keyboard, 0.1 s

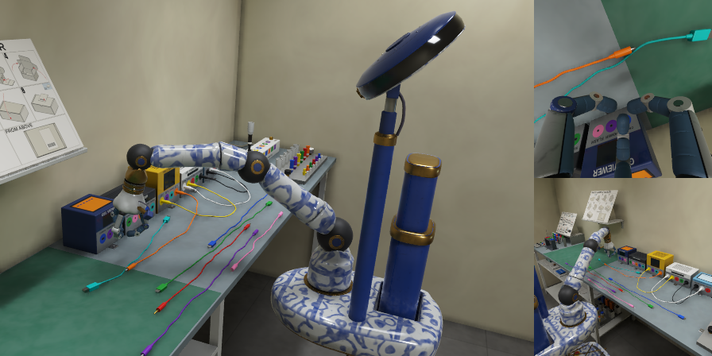R -370 691 1369, -21 98 0, -93 -20 -30, 15, tips 0 -18 130, 13 7 130, -12 7 130. Base. Camera 1573, 3 33 94, 100 -8 0

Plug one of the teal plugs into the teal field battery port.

> d7 w25 i3 q5 l2 z8
